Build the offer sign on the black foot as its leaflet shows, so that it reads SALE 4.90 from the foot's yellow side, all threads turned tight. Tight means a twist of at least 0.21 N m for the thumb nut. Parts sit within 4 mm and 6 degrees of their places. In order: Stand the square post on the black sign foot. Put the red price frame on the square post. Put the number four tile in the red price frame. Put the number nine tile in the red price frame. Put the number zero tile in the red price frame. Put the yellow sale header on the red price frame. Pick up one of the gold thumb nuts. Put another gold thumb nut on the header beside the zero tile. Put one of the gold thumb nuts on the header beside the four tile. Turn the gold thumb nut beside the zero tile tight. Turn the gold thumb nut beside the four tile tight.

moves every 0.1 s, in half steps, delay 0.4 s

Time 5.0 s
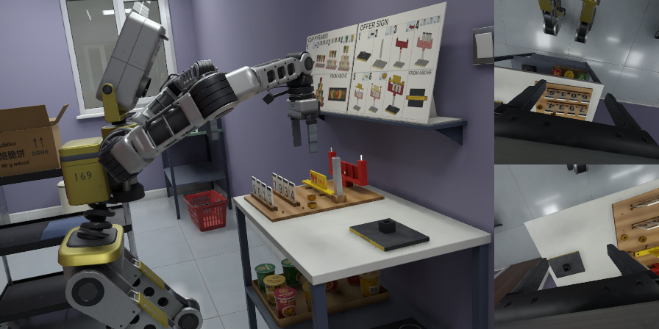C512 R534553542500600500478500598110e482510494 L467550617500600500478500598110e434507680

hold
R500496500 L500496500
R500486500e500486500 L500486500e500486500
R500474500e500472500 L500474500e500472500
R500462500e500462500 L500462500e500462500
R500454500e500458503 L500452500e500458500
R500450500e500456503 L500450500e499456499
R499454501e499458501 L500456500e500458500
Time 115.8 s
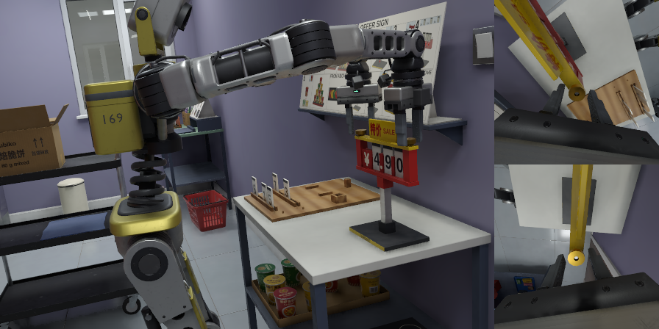C512 R589549504500600500583500555044e530491462 L574549555500600500412500547044e511500589

R500500500500500500462 L500500500500500500465
hold
R500500500500508500500 L500500500500508500500
R500500500500544500500 L500500500500542500500
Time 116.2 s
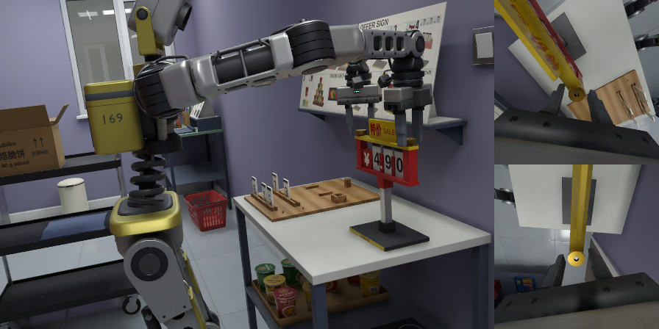C512 R589549504500600500583500555038e530491462 L574549555500600500412500547035e511500589

R500500500500582500500 L500500500500580500500
R500500500500598500500 L500500500500596500500
R500500500500602500500 L500500500500598500500
R500500500500602500500 L500500500500600500500
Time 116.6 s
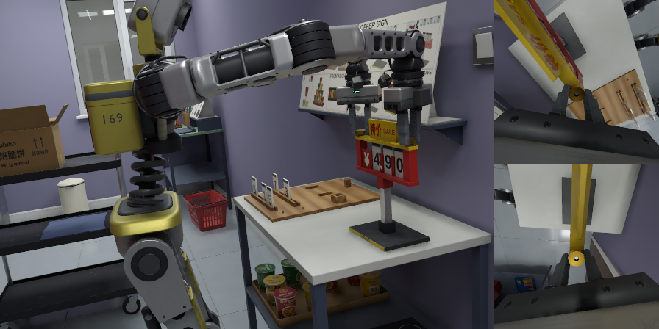C512 R589549504500600500585500553027e530491462 L574549555500600500413500550027e511500589

R500500500500602500500 L500500500500600500500
R500500500500604500500 L500500500500600500500
R500500500500604500500e497488503 L500500500500600500500e500494500
R500500500500602500500 L500500500500600500500
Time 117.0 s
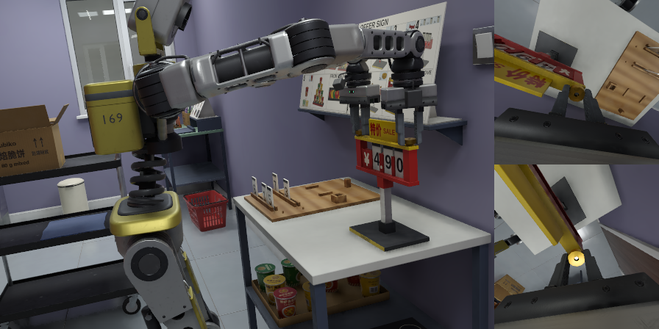C512 R589549504500600500600500498027e530491462 L574549555500600500453500588027e511501589

R500500500500602500500 L501500501500600500500
R500500500500602500500 L500500500500600500500
R500500500500602500500 L500500500500600500500
R500500500500604500500 L500500500500600500500
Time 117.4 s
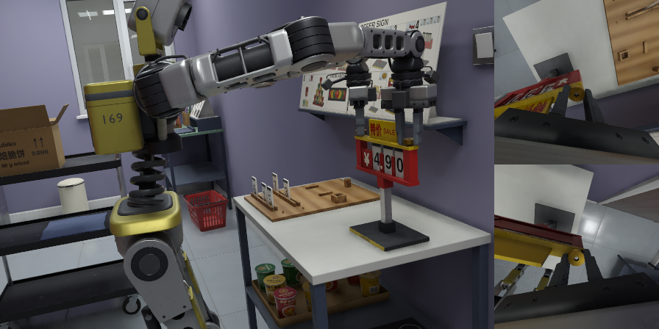C512 R589549504500600500562500422027e530489463 L574549555500600500536500593027e511500589

R500500500499604499500 L500500500500600500500e500494500
R500500500499602499500 L500500500500600500500
R500500500500602500500 L499500501500600500500
R501500499500602500500 L499500501500600500500
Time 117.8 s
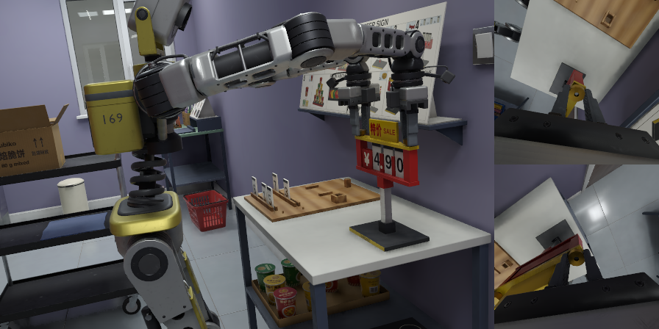C512 R589549504500600500490500400027e530488463 L574549555500600500590500544027e511501589

R501500499499602499500e498486507 L501500501500598500500
R501500499499604499500 L501500501500598500500
R501500499500604500500 L500500500500600500500
R501500499500604500500 L500500500500602500500e499494501
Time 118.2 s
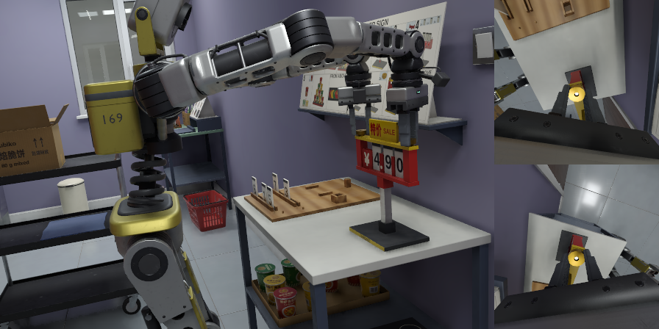C512 R589549504500600500423500436027e530487464 L574549555500600500595500470027e511500589

R501500499499596499500 L500500500500596500500
R503500500499562499500 L497500500500562500500
hold
hold
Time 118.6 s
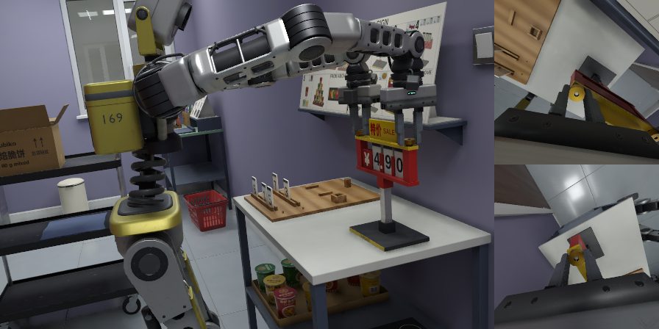C512 R589549504500600500400500507027e529484465 L574549555500600500550500414027e511501589

R504500499501506499500
hold
hold
R504498499 L493500498
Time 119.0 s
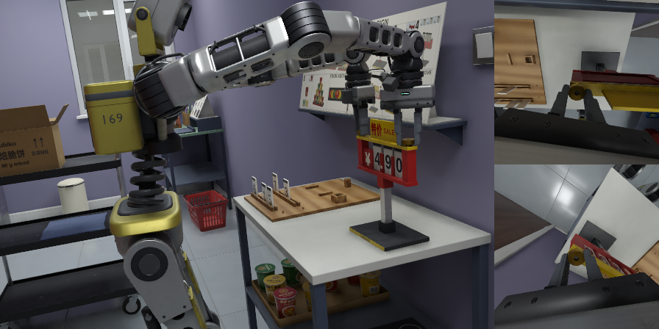C512 R589549504499600499413500549028e529483466 L575549555501600500508500400028e511500589

R506498500 L492502497
R508498501 L490502498
L489502497
hold
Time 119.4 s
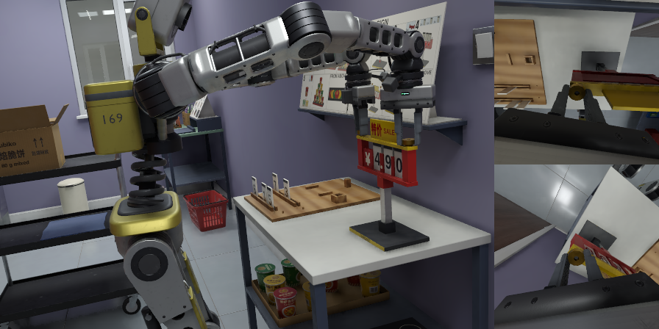C512 R589549504499600500414499550028e529483466 L575549555501600500508500400028e511500589

R504498499
hold
hold
R503498500499502499522 L496500498501502501522
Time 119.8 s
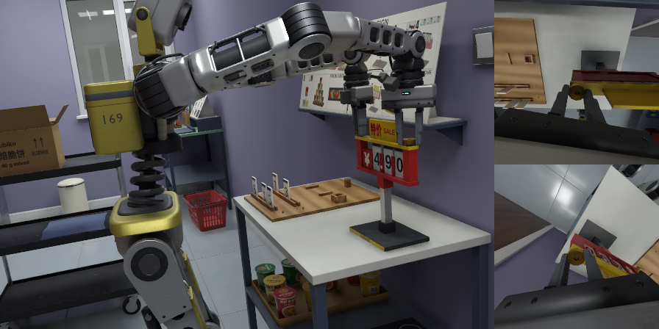C512 R590549504499600500414499550028e529484466 L574549555501600500508500400029e511500591

hold
hold
hold
R500498500 L500498500
R500482500 L500482500
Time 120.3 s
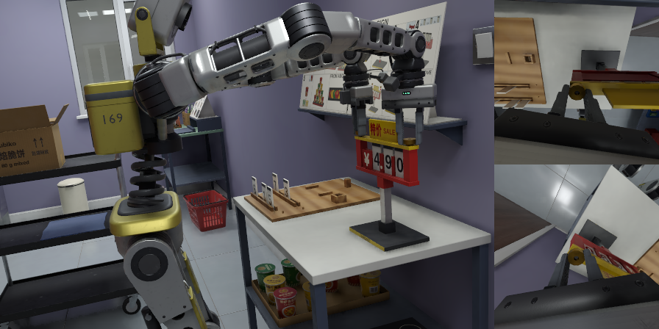C512 R590549504499600500414499551028e529484467 L573549554501600500508500400029e511500591

R499466499 L497466500
R495458497501496499500 L489460502500498500500
R488458492500488500500 L478462506500494500500
R471462483500480500500 L453466510500490500500
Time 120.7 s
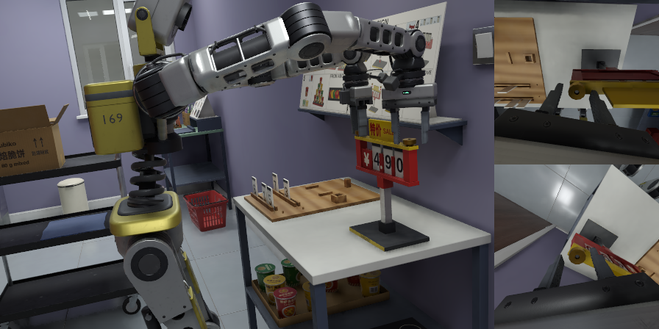C512 R590549504500600499414500551050e529484467 L573549554500600500507500400051e511500591

R458470473501472501500 L428470516500484500500e484488581
R447478467501468501500 L414476518500480500500e478488584
R443486463500466500500e468474434 L411484517500480503500
R441492461500466500500 L427488514500484503500
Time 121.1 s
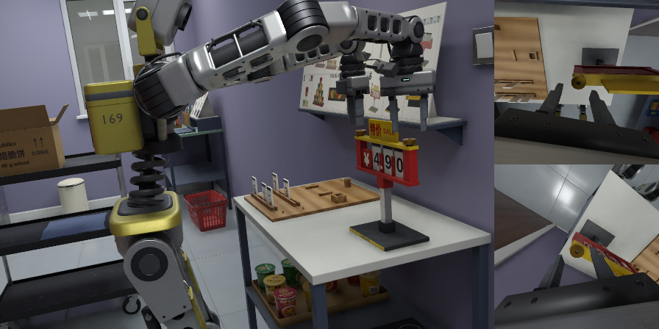C512 R589541503500600499412501548050e528479465 L571541555500600500509500400051e511497594

R444492464499468501500 L449488508499490501500
R455496470499476501500 L473494503
R469496480500486503500 L492498499
R484498488500494503500 L500500500
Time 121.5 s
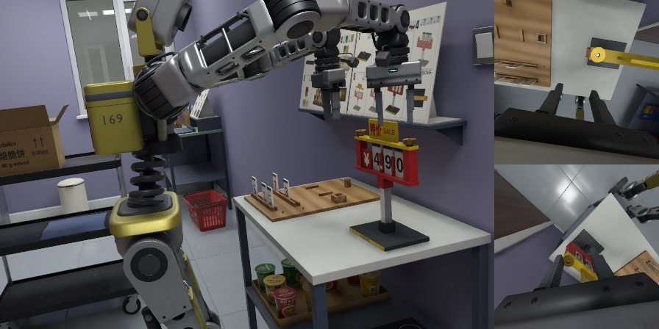C512 R578536496501600500404500526050e522474451 L553536558501600501522500403051e506495611

R496498496500498500500 L500500500501500501500
hold
R500500500
hold
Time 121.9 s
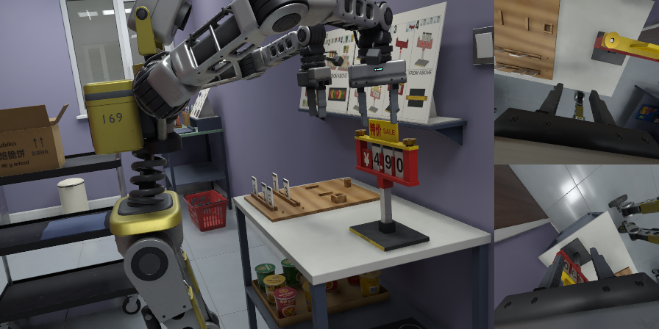C512 R568534490500600500400500508050e516472441 L546534559501600500527500404051e504494616

hold
hold
hold
hold
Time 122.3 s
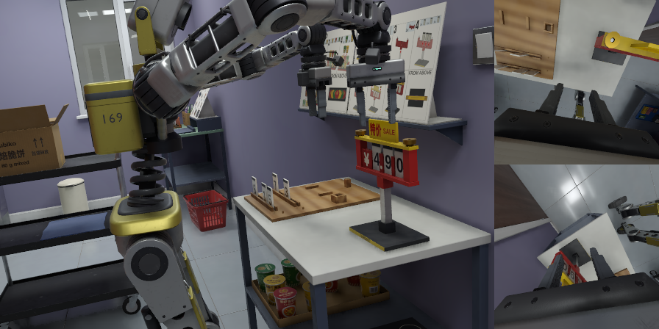C512 R567534489500600500400500507050e515472440 L546534559500600500527500404051e504494616

hold
hold
hold
hold
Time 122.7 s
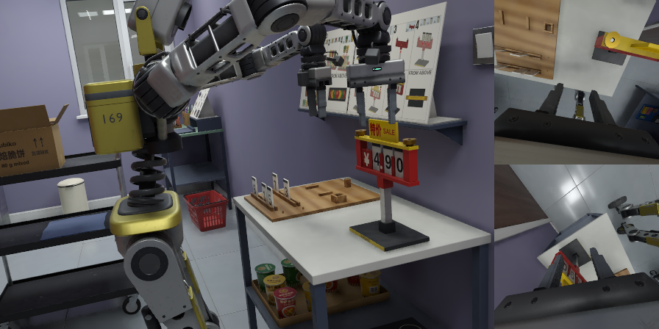C512 R567534489500600500400500507050e515472440 L546534559500600500527500404051e504494616

hold
hold
hold
hold
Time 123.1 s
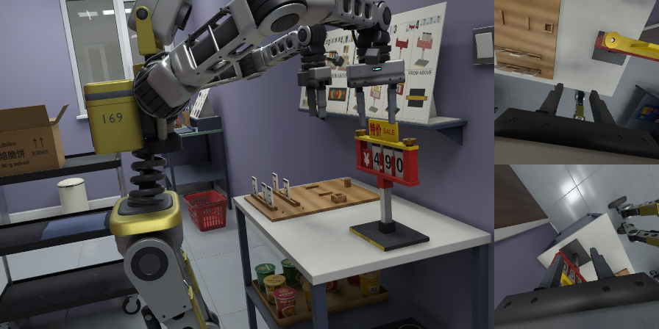C512 R567534489500600500400500507050e515472440 L546534559500600500527500404051e504494616

done
